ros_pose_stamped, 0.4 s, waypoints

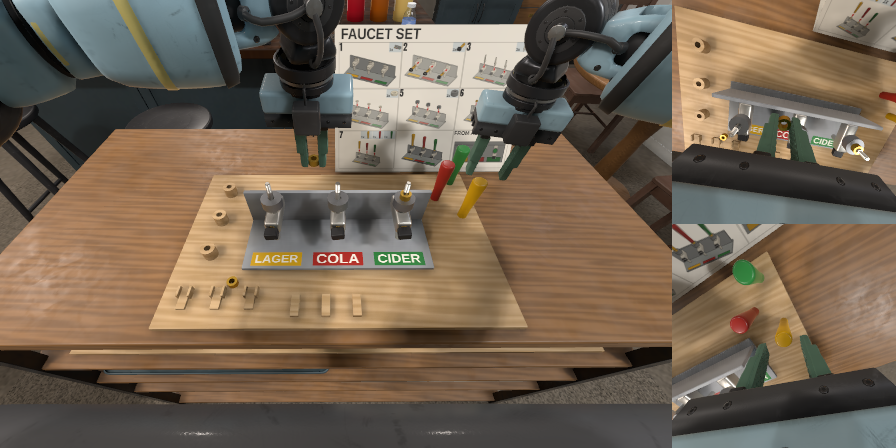R 551 -264 135, 0 0 -100, -26 -97 0, 44. L 535 35 171, 10 0 -99, -1 -100 -1, 17. Base. Head 0 51. Camera 186 0 436, 63 0 -78, 0 -100 0
right_pose: {position: {x: 0.5515, y: -0.2638, z: 0.1346}, orientation: {x: -0.992, y: 0.129, z: -0.001, w: 0.001}}
right_gripper: {position: 0.0443}
left_pose: {position: {x: 0.5350, y: 0.0351, z: 0.1714}, orientation: {x: -0.999, y: 0.007, z: -0.052, w: 0.002}}
left_gripper: {position: 0.0168}
base: {forward: 0.0000, left: 0.0000, turn_left: 0.000}
head: {pan: -0.001, tilt: 0.891}

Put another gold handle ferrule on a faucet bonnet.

right_pose: {position: {x: 0.5515, y: -0.2638, z: 0.1337}, orientation: {x: -0.992, y: 0.129, z: 0.000, w: 0.001}}
left_pose: {position: {x: 0.4945, y: -0.0005, z: 0.1967}, orientation: {x: -0.998, y: 0.006, z: -0.067, w: 0.002}}
left_gripper: {position: 0.0000}
